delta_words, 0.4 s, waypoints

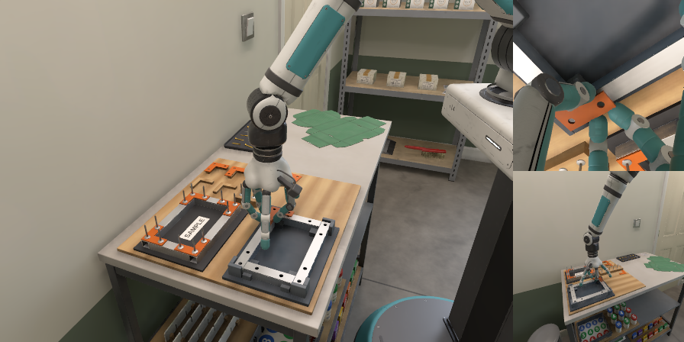R 14 508 688, 1 100 1, -92 0 40, 19, tips 0 -18 146, 96 -31 141, 10 14 145, -11 14 146, -96 -31 142. Base. Camera 560, -1 50 87, 100 3 0

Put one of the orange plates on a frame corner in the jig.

R down 6 away 1 close 15t500505498i500500500m500497499r501497499l500500500 B500500500
